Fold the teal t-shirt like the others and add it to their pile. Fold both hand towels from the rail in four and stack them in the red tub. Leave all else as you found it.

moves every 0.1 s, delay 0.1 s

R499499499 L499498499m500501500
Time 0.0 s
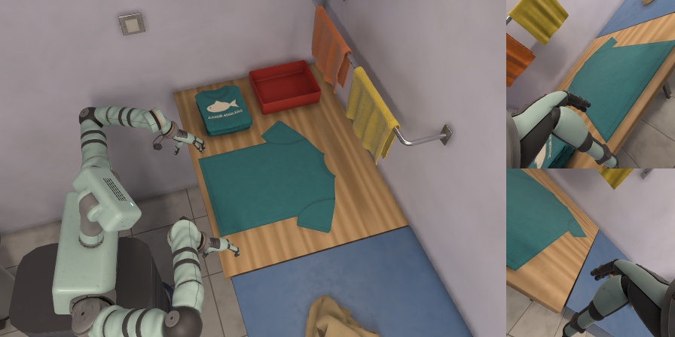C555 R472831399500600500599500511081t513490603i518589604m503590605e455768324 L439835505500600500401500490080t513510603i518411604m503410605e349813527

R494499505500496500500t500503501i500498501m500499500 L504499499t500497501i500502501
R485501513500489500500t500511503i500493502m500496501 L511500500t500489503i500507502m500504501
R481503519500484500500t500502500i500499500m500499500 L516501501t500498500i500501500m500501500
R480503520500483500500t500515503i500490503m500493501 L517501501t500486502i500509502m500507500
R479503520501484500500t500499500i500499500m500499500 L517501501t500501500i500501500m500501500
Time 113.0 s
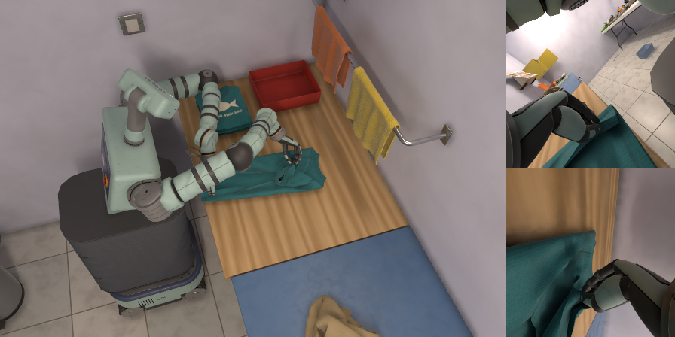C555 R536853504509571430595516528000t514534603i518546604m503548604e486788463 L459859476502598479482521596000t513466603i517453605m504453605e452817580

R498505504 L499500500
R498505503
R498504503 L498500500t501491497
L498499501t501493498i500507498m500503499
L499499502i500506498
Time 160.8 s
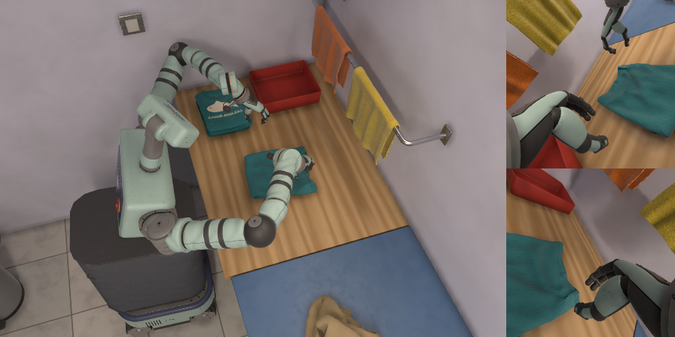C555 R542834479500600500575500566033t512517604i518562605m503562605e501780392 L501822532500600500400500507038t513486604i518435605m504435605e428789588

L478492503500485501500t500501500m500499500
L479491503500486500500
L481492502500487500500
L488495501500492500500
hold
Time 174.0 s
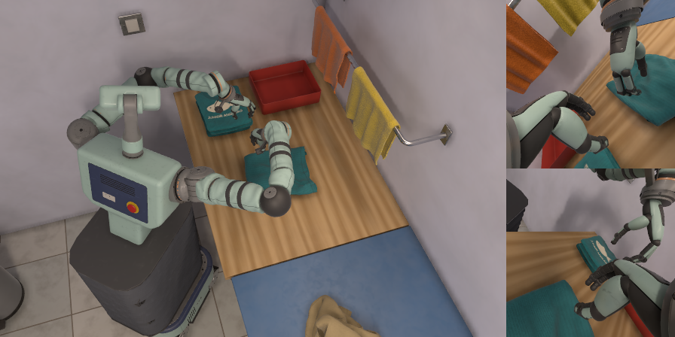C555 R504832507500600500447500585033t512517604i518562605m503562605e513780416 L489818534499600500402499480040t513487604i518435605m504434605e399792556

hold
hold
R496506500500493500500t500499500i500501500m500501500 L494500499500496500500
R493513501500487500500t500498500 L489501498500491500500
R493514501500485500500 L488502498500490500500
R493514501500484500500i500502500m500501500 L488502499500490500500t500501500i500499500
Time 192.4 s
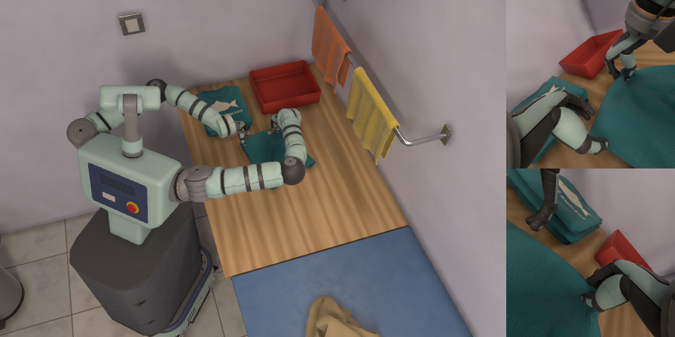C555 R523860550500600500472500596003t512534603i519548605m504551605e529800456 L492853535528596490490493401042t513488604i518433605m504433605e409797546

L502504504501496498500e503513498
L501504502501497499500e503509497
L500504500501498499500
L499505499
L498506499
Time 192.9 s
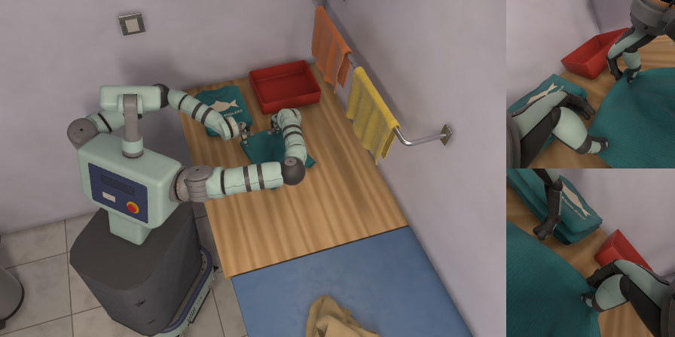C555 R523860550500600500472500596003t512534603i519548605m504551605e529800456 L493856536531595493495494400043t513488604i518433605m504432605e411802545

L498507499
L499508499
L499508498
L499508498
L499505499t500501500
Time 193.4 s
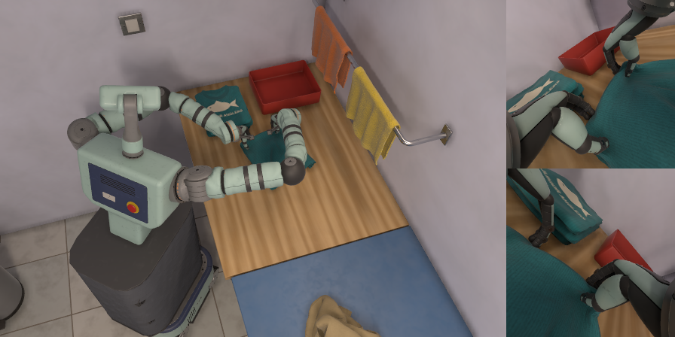C555 R523860550500600500472500596003t512534603i519548605m504551605e529800456 L493861536531595493495495400043t513488604i518433605m504432605e411805545

hold
Li500499500
hold
Lt498502500
Lt499499500i500502500m500502500
Lt499493500i500505500
Lt500485498i499510499m500505499
Lt501477496i499514498m500507499
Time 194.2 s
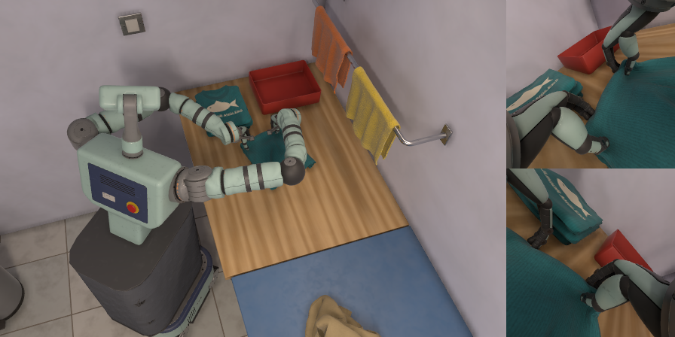C555 R523860550500600500472500596003t512534603i519548605m504551605e529800457 L493862536531595493495494400041t514488604i518434605m504434605e411806545

Li499513498m500507499
Lm500506499
Lt499494498i500505499
Lt499500500i500502500m500502500
Lt498506502i500499501m500500501
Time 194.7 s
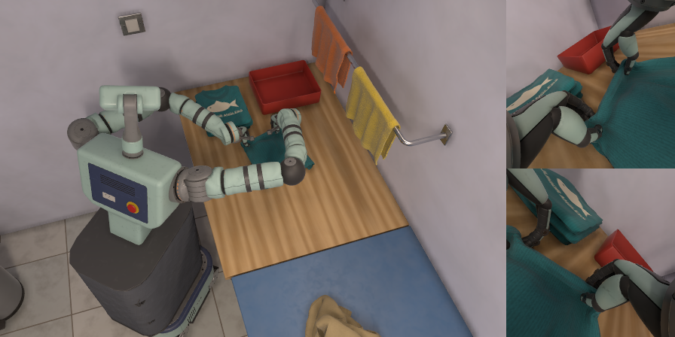C555 R523860550500600500472500596003t512534603i519548605m504551605e529800457 L493862536531595493495494400014t515470602i517445604m504442604e411806544

Lt498510503i500496501
L498500499t498508503i500499501
Lt498503501
Lt499493499i500507499m500502500
Lt499486496i500512497m500505499
Lt500485495i500512496m500506498
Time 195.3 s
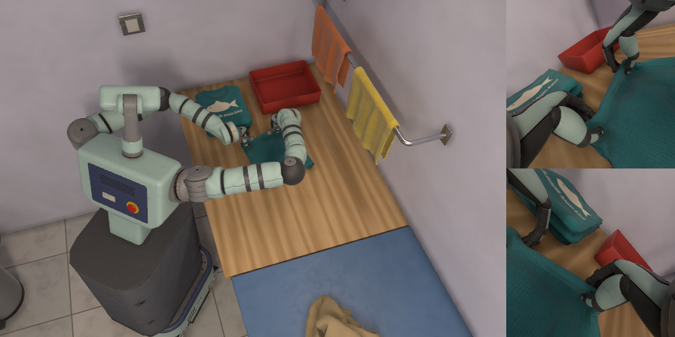C555 R523860550500600500472500596003t512534603i519548605m504551605e529800456 L493862536531595493495494400016t515472603i517445605m504442605e411806545

Lt500485494i500511496m500506498
Li500510497m500505499
L499500500t499489496
L499500500t499489496i499510497m500504499
Lt499488496i499511497m500504499
Lt499487495i499512496m500505499
hold
Lt500486494i499513495m500505498
Lm500505498
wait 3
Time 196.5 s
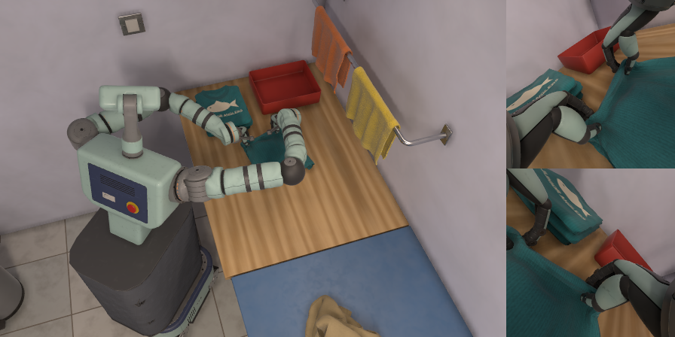C555 R523860550500600500472500596003t512534603i519548605m504551605e529800457 L493862536531595493495495400004t515465602i517449605m504449604e411806545

L499501500
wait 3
R499495499 L498496499501500500500
R498492499 L498491499502500501500
R497489499 L497487499502500501500
R497488498 L496485499502500501500e500499500
R497487498 L496483499e499502501
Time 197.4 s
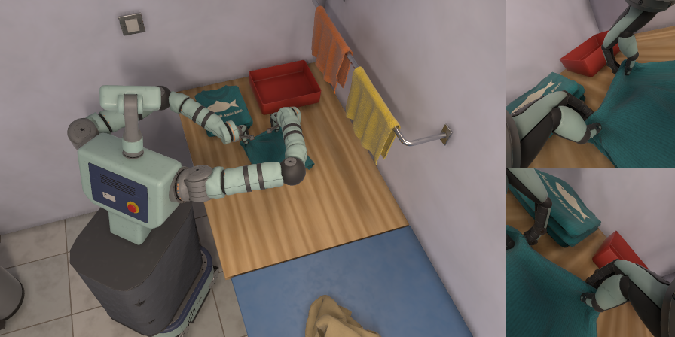C555 R522857549500600500472500596003t512534603i519548605m504551605e529799456 L493859536530595496495497400003t515465602i517449605m504449604e412804544

R497486499 L496483500502499500500t500486494
R497485499 L496483500503499501500
R496485498 L496482499502500501500m500504498e500499500
R496484498 L496481499502501501500e498499502
R496483499501500500500 L495481500502502501500
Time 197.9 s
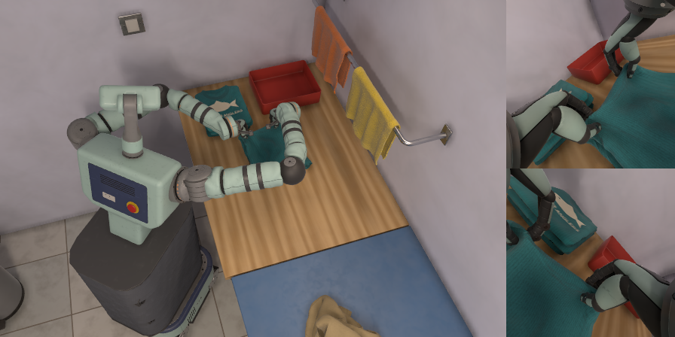C555 R521850549500600500472500596003t512534603i519548605m504551605e528796454 L491850536528596499496501400003t515465602i517449605m503450604e411802545

R496481499 L495479500502503501500
R495479499501501501500 L495479500502504500500i500514495
R495478499 L494478500502505500500
R495477499 L494476501502504501500
R494475499501500500500 L494475501502504501500
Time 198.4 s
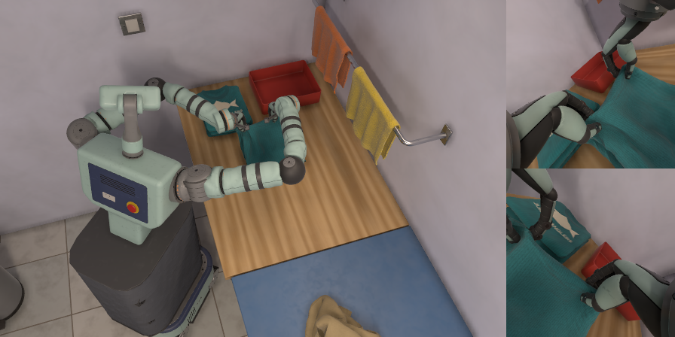C555 R519839549499600501473498596003t512534603i519548605m504551605e528793453 L489839536527596501488504401003t515465602i517449605m503450604e409796547

R494474499501501500500 L493475501501504501500m500504499
R494473499501501500500 L493474500501504501500
R494474499e498492502 L493475501502504501500
R495483499501500500500 L495484500t500485494m501504498
R497493500
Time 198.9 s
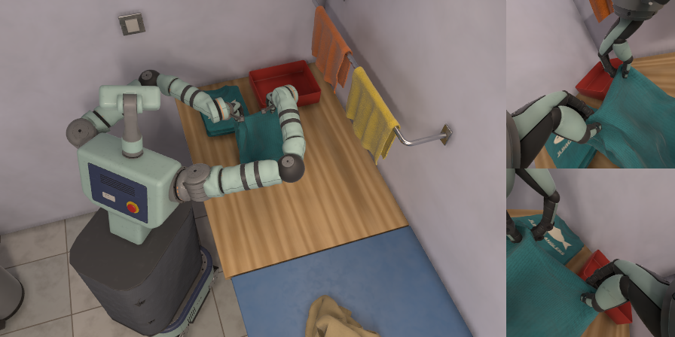C555 R517826548499600503473497596003t512534603i519548605m504551605e527789452 L487826537526597502481507402003t516465602i517449605m503450604e405788549

R499498500 Li500514495
Lm500505498
L498498500
Li500515494
Lt499485493
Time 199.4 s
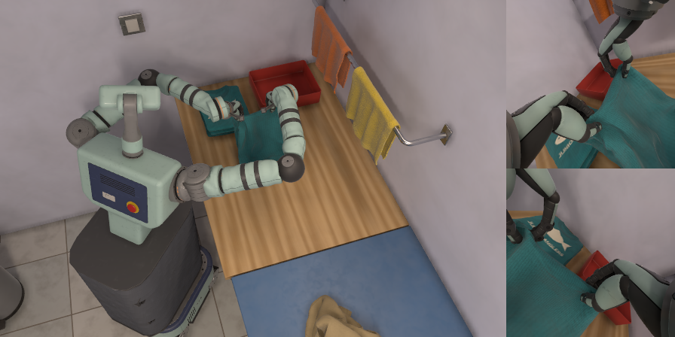C555 R517826549499600503473496596003t512534603i519548605m504551605e527789452 L486826537525597502481507402002t516465603i517449605m504450604e405788549

hold
hold
R498491497 L497491498500501500500
R496482495501501500500 L496482497501501500500
R495478495 L495479496501501500500
R495479495501501501500 L494478496501501500500
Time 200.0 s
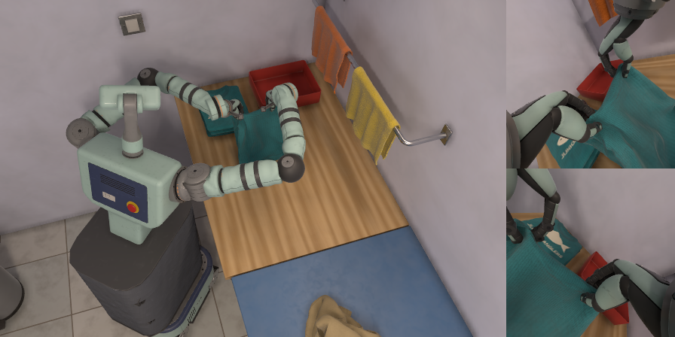C555 R516822548499600504474496596003t512534603i519548605m504551605e526788451 L486822537525597502480508402002t516465603i519449605m504450604e404785549

R495479496501501501500 L494478498501501500500
R495478497501501500500 L494479498501501500500
R495478498501501500500 L494479498501501500500e499494499
R494478497 L494477498501501500500
R494477498501501500500 L494477498501501501500
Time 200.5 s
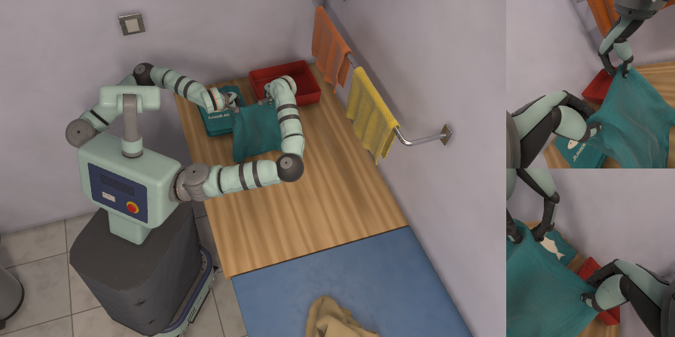C555 R514811546498600506476494597003t512534603i519548605m504551605e526785450 L483811536525597504478510403002t516465603i519449605m504450604e402779548

R494476498502501500500 L493476498502501501500
R493476499502501501500 L492476499502501500500
R492476500502501501500e497491506 L492476500502501500500
R491476502e497491507 L491476503502501501500
R491475503502501500500 L491476504502501501500
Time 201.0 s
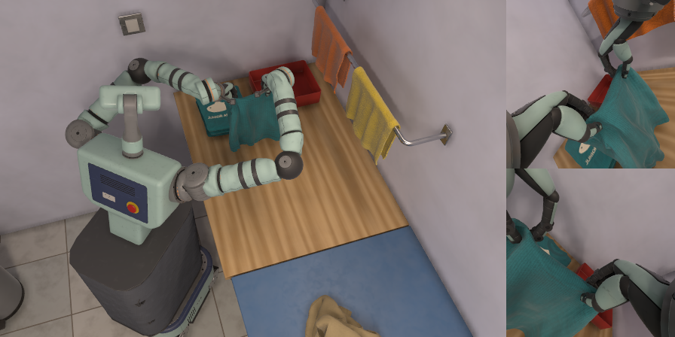C555 R511799546497600509478491597003t512534603i519548605m504551605e525782451 L480799536524597506476512404002t517465603i519449605m504450604e399772546

R491474504502502501500 L490474505502501500500
R490474504502502501500 L490474505502501500500
R490474505502501500500 L489474506502501501500e494494501
R490475504502501500500 L489476506
R493484503 L493485503501501500500
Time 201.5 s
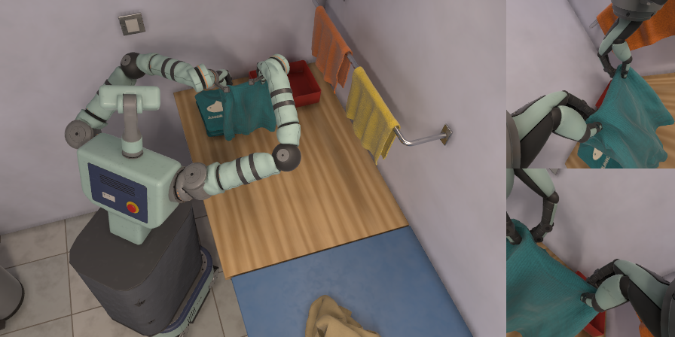C555 R507786548496599512480487597003t512534603i519548605m504551605e523778456 L476785539523597509474515405002t517465603i519449605m504450604e395765546

L497494501
hold
hold
R498498499
hold
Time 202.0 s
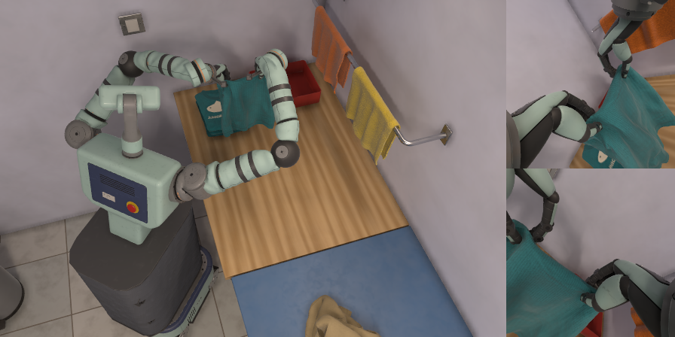C555 R506782549496599513481486597003t512534603i519548605m504551605e522777458 L475782540523597510473516405002t517465603i519449605m504450604e394764546

hold
hold
hold
hold
L498498499
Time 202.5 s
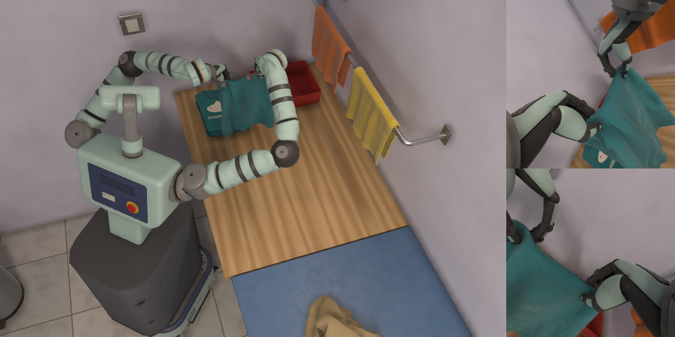C555 R505782549496599513481486597003t512534603i519548605m504551605e522777458 L474782540523597510473516405002t517465603i519449605m504450604e394764546

hold
hold
hold
hold
hold
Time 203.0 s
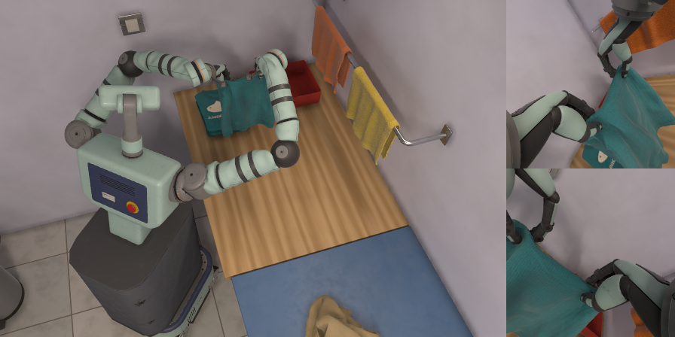C555 R505782549496599513481486597003t512534603i519548605m504551605e522777458 L474782540523597510473516405002t517465603i519449605m504450604e394764546

hold
hold
hold
hold
R489498513503500501500 L489498513503500502500
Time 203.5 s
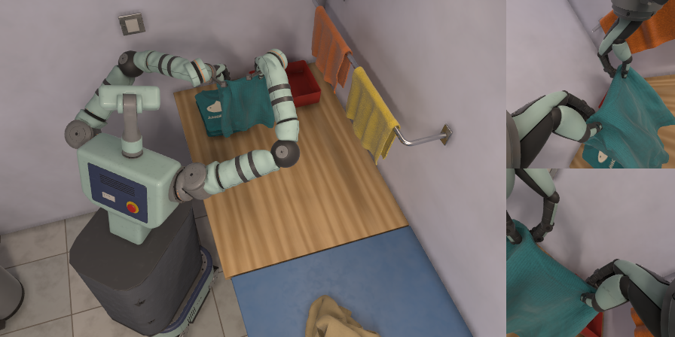C555 R505782549496599513481486597003t512534603i519548605m504551605e522777458 L474782540523597510473516405002t517465603i519449605m504450604e394764546

R480498527506500502500 L480498527506500503500
R476499533507500502500 L476499533506500503500
R477499532507500502500 L477499533507500504500e484509519
R479498530508500502500 L479499530507500504500e486510517
R481498529508500502500 L481498528507499504500e486511516
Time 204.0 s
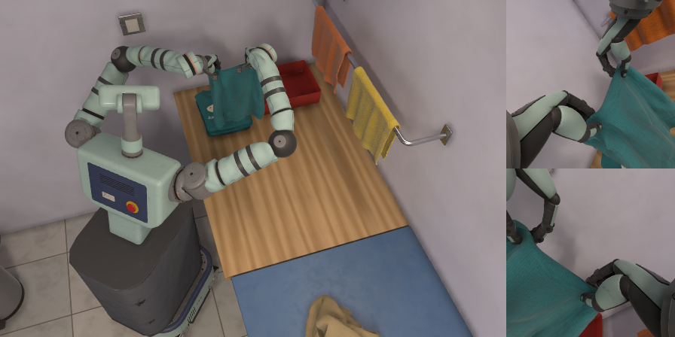C555 R495782565493597524481475595003t512534603i519548605m504551605e521777467 L464782556517596520472525407002t517465603i519449605m504450604e386766554

R482498528508500502500 L482498528507499504500
R482499529508500502500 L482498530507500504500
R482499530507500502500 L482498530506500503500
R482499530506500502500e490502524 L482499530506500502500
R483500530506500502500 L483500530506500502500
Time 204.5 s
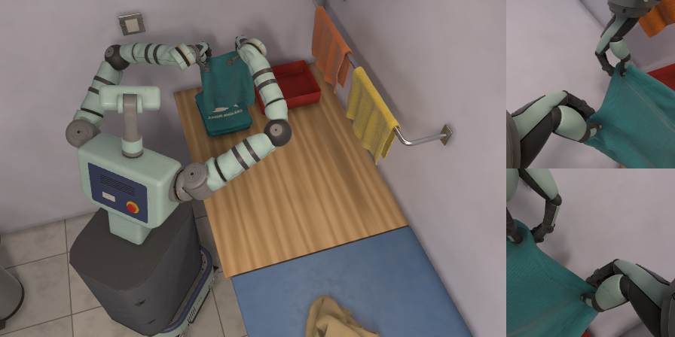C555 R486782582489593536482462591003t512534603i519548605m504551605e518779480 L455782573511594532470534411002t517464603i519449605m504450604e377771562

R484500531507500501500 L483500531506500502500
R485501531507500501500 L484501531506500502500
R485501530506500502500 L485502530506500502500
R486502527506501502500 L486502527506500501500
R488502524506501502500 L488502523506500501500
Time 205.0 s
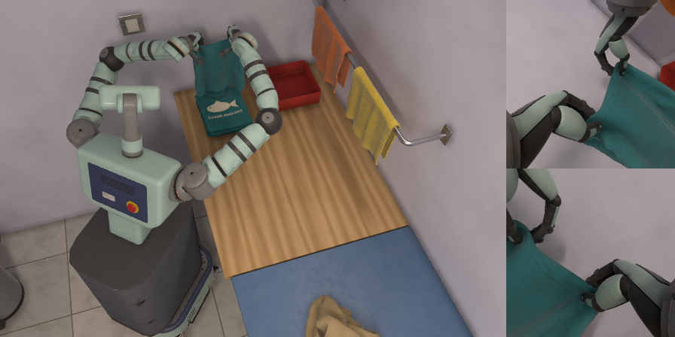C555 R478783600486588546484452586003t512534603i519548605m504551605e511781493 L447783591508590542468542415002t517464602i519449605m504450604e369779569

R490502519506500501500 L490502518505500502500
R492502514505500501500 L492502515504500501500
R494502511 L494502512503500501500
R495502509502500500500 L495502509
R495502509 L495502508502500500500
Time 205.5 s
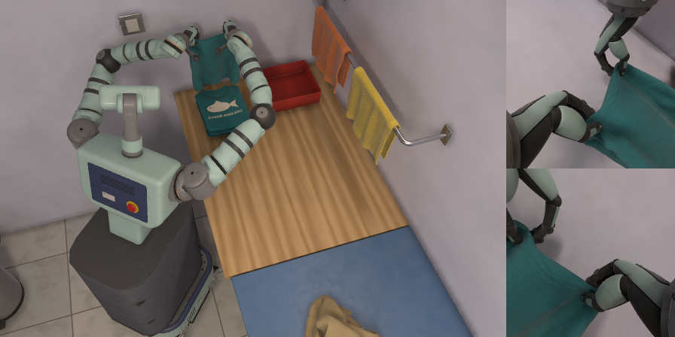C555 R474785610484584552485446583003t512534603i519548605m504551605e506784501 L443785601506587548467547418002t517464602i519449605m504450604e364784572

R495503508501500500500 L495502508
R496503506501500501500 L495503507
R496503504502500501500 L496503505501500500500
R498503503 L498503502
R499503501 L499503501501500500500
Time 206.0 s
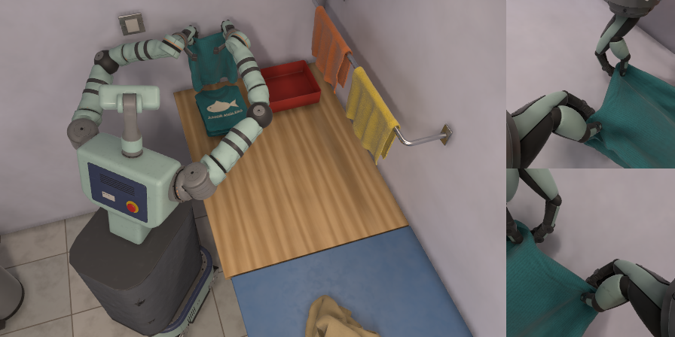C555 R472788615484582554485444581003t512535603i519548605m504551605e504786505 L441788606506586550467549419002t517464602i519449605m504450604e361787574

R498501499501500500500 L499501500
hold
hold
hold
hold
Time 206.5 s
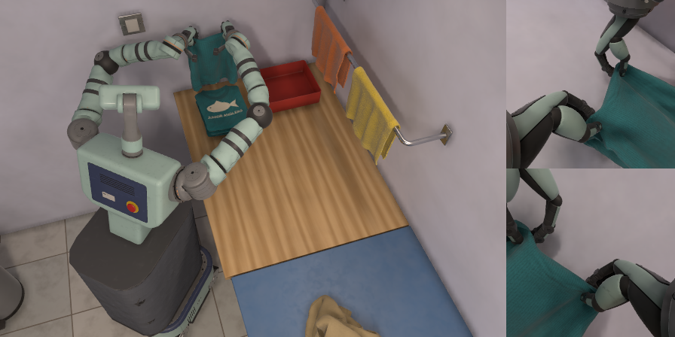C555 R472789615484582555485443581003t512535603i519548605m504551605e504787505 L441789606506586551467550420002t517464602i519449605m504450604e361788574

hold
R500498498 L499498498
hold
hold
R499499498
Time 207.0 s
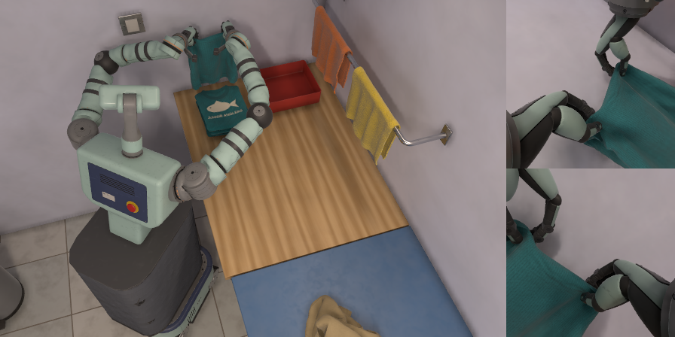C555 R472789615484582555485443581003t512535603i519548605m504551605e504787505 L441789606506586551467550420002t517464602i519449605m504450604e361787574

hold
hold
hold
hold
hold
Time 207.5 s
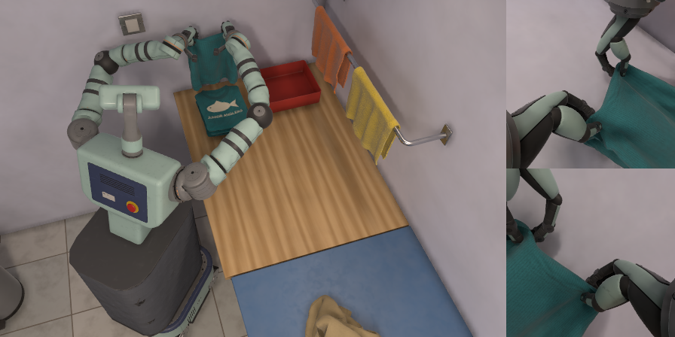C555 R472789615484582555485443581003t512535603i519548605m504551605e504787505 L441789606506586551467550420002t517464602i519449605m504450604e361787574

hold
hold
hold
hold
hold
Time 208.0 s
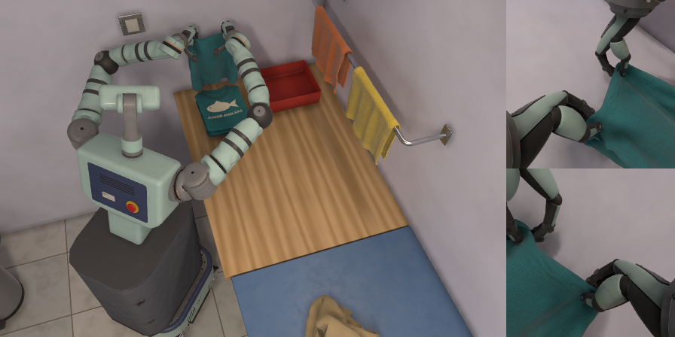C555 R472789615484582555485443581003t512535603i519548605m504551605e504787505 L441789606506586551467550420002t517464602i519449605m504450604e361787574

R499503498 L499504498
R499508497 L500508497
R500509496e503503498 L500509496
R501508495 L500509495
R500507493 L500507494
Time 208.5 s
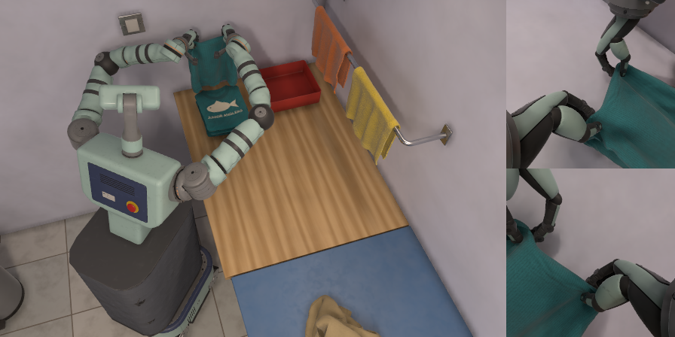C555 R472793615484582555485443581003t512535603i519548605m504551605e505788504 L441793605506586551467550420002t517464602i519449605m504450604e361789575

R501506492 L501506492
R502504489 L502504489
R503503485499500500500 L504503485
R505503481 L505503481499500500500
R505503479499500500500 L505503479
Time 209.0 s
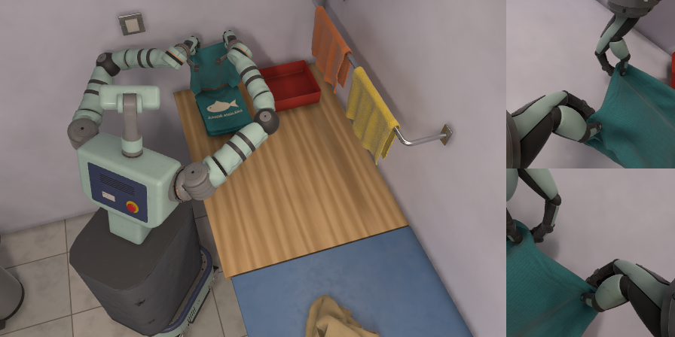C555 R474796609484582555485443581003t512535603i519548605m504551605e509788499 L443796600506586551467550420002t517464602i519449605m504450604e362790575

R505504479498500500500 L505503479499500500500
R505504478498500499500 L505504479498500500500
R505506478498500499500 L506505478497500500500
R505507477498500499500 L506506477497500499500
R505507477497500499500 L505507477497501499500
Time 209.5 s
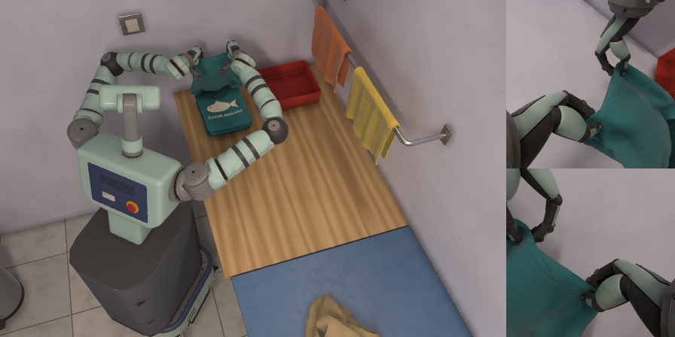C555 R477800597485584552485446583003t512534603i519548605m504551605e516789490 L446800588506588547467547418002t517464602i519449605m504450604e367788573

R505507478 L505507477497501500500
R504509480497499500500 L504508479497501500500
R504510481497499499500 L504509481496501500500
R504509483497500499500 L504510483496501500500
R504510484497500499500 L504510484497501499500e509507499
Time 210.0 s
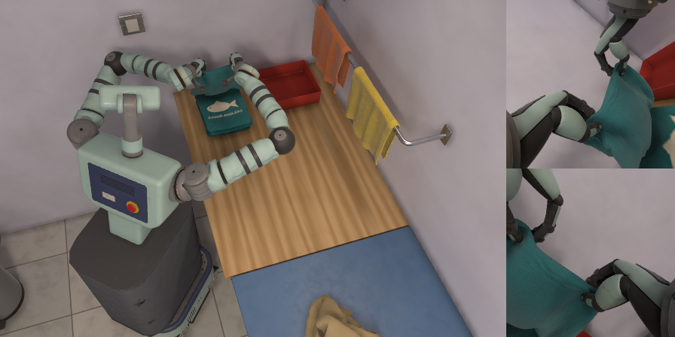C555 R481805586486586548484450585003t512534603i519548605m504551605e522789480 L450805577507591542466542416002t517464602i519449605m504450604e371786571

R503511484497500499500 L503511484497502499500
R502510486 L502510486497502500500
R500505492 L500505491
R499501497499500500500
hold
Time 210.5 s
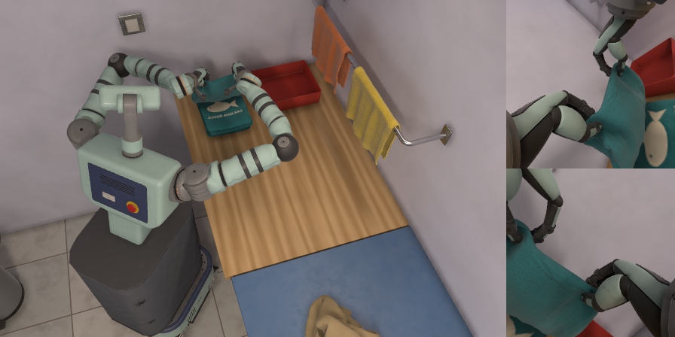C555 R483811580487588546484453587003t512534603i519548605m504551605e524790473 L452811571508592538464538415002t517464602i519449605m504450604e374787570

hold
hold
L499499499
hold
R498498500
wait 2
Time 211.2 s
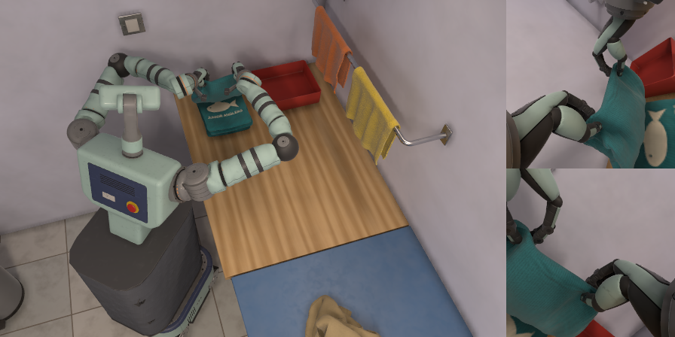C555 R482811580486588545484453587003t512534603i519548605m504551605e524790473 L452811571508592538464538415002t517464602i519449605m504450604e375787570

hold
R501505492499500499500 L500505492498500499500
R503512486 L502512486497500499500
R503515484498500500500 L504514484497501499500
R503515485498500500500 L504515484496501499500
R503515486498500499500 L503516485496501499500
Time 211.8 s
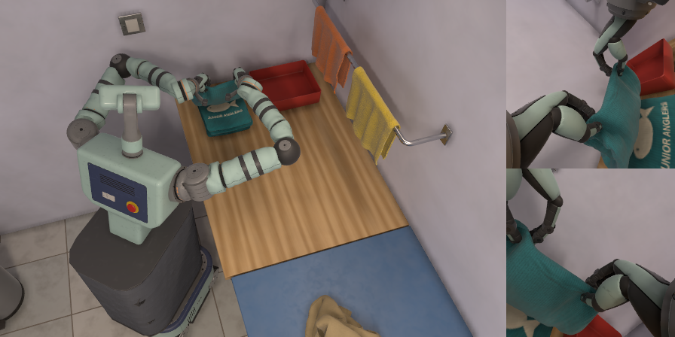C555 R484816575487589543484455588003t512534603i519548605m504551605e525791469 L453816566510593534464535414002t517464603i519449605m504450604e377788570

R502515486498500499500 L502515486496501499500
R502515486498500499500 L502515487496501499500
R502516486498500499500 L502515487497501499500e507514500
R502516487498500500500 L502516487497501499500e507515500
R502516488497500500500 L502516487497501500500e508513499
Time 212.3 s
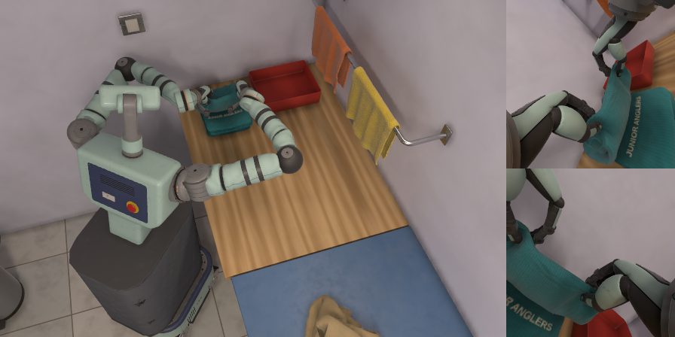C555 R486825568488591540483458589003t512534603i519548605m504551605e527793462 L455825559511595528463530412002t517465603i519449605m504450604e381792569

R503516488497500499500 L502516488497501500500e507513499
R502515489 L502515488498501499500e506513499
R501513490499500499500 L501513489498501499500
R501512491498500499500 L501512491498501500500
R501511492 L500511492498501500500
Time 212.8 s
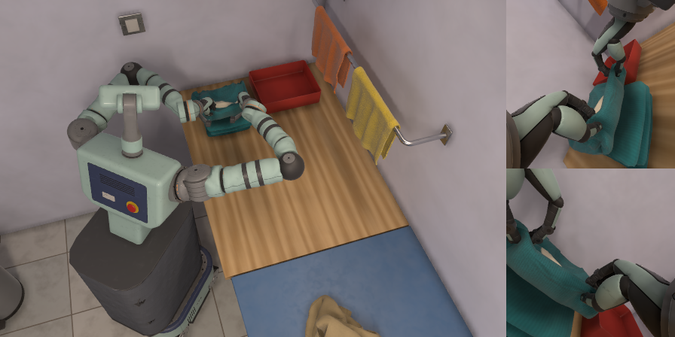C555 R488835562489592537483461591003t512534603i519548605m504551605e528795458 L457835552513596523462526411002t517465603i519449605m504450604e384797568

R500509493 L500509493
R500508493 L500508493
R500507493 L500507493
R500507495 L500506494499500500500
R500506496 L500505496
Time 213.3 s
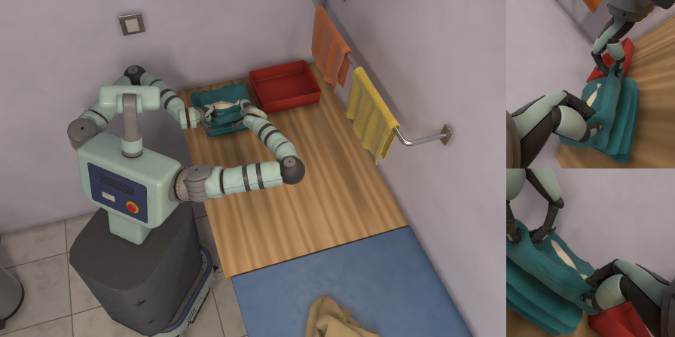C555 R489841558490593536483463591003t512534603i519548605m504551605e528797454 L458841549513597521461525411002t517465603i519449605m504450604e387800567

L499503498
hold
hold
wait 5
L499499499500500499500
hold
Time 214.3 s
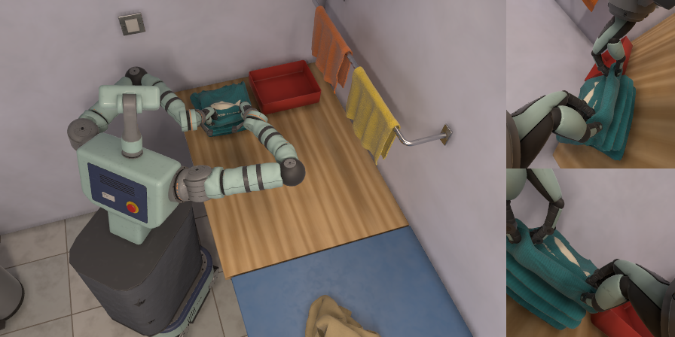C555 R489843557490593536483463591003t512534603i519548605m504551605e528797454 L458843548513597520461524411002t517465603i519449605m504451604e388801567

hold
hold
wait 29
R499501498501500500500 L499500497
R500503496 L499502496
R500503495501500501500 L500503496
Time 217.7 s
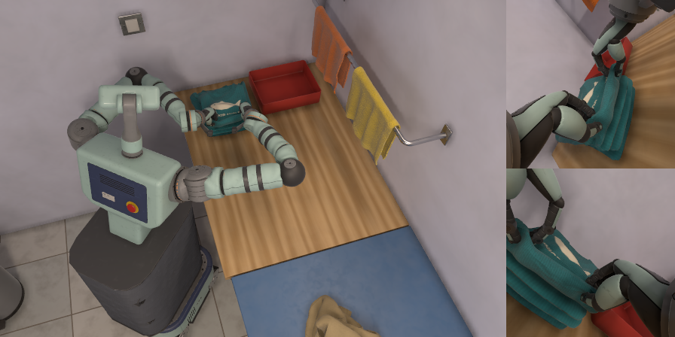C555 R489843556489592537483462591003t512534603i519548605m504551605e529798453 L458843547513597521461524411002t517465603i519449605m504451604e388801566

R500504495502500501500 L500504496
R500503496 L500504495
R500503496501500500500 L499503496
L499502497
Lt499484493
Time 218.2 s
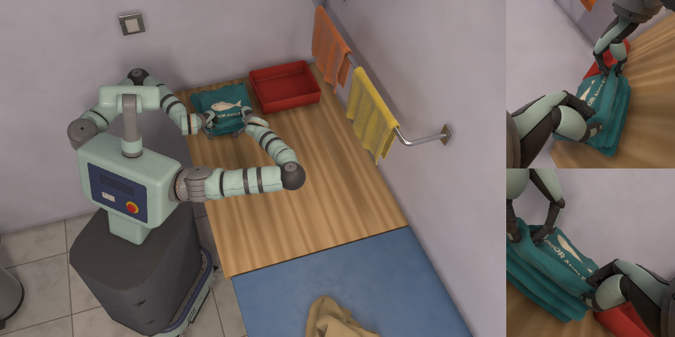C555 R490846554488591539483460590003t512534603i519548605m504551605e529799451 L459845545513597521462524411002t517465603i519449605m504451604e389802566

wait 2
R499499499t503517493 Li498514495
R499499498t502512495i498491496m500495498 L498499498t498489495i498511496m500502499
R499498497t501500499i498500499m500500499 L498499497t497501500i499503499m500498501
R499498497t501494501i499503500m500501500 L498499497t496508501i499499500m500497501
R499498497t501488501i499509500m500506500 L497498497t496513501i500494500m500492501
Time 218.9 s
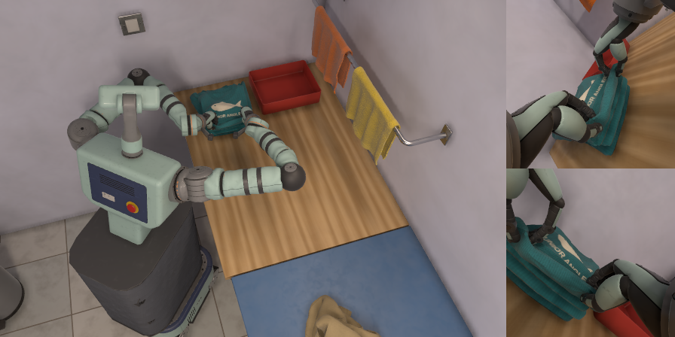C555 R490846554488591539483460590006t512532603i518549605m504552605e529799450 L459846545513597521461524411005t516467603i518449605m503450604e390801565

R499497497t501491501i500505500m500503500 L497498497t497509501i500497500m500496501
R499497498t500488500i500509500m499508500 L497498497t498512500i500492500m500491501
R499498498t500496500i500503500m500503500 L498498497t500503500i500495500m500495501
R499498497t500494500i500506500m500506500 L498497498t500506500i500490500m500491501
R499498497t500498500i500502500m500502500 L498497498t501501500i500495500m500498500
